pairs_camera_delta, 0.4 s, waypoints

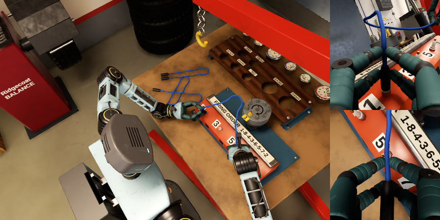R 304 170 1104, 15 -5 99, 98 -9 -16, 1, tips 19 -6 131, 19 12 131, -19 7 129, -19 -2 126. L 168 4 1244, 89 0 -45, -6 99 -12, 2, tips 18 8 131, 19 -11 132, -19 -12 131, -19 13 131. Base. Camera 1215, -12 -50 -86

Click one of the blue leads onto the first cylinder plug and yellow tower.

R: position x=-19 y=+86 z=+34 rotation rx=-26.2 ry=-4.6 rz=-9.9 grip=-1 thumb thumb_x=+0 thumb_y=+35 thumb_z=-28 index index_x=+0 index_y=-47 index_z=-43 middle middle_x=+0 middle_y=-38 middle_z=-35 ring ring_x=+0 ring_y=+32 ring_z=-30 | L: position x=+3 y=-1 z=+3 rotation rx=+0.0 ry=-0.3 rz=+0.0 grip=-2 thumb thumb_x=+0 thumb_y=-35 thumb_z=-27 index index_x=+0 index_y=+47 index_z=-45 middle middle_x=+0 middle_y=+46 middle_z=-41 ring ring_x=+0 ring_y=-45 ring_z=-39 | base forward=+0 left=+0 turn_left=+0.0
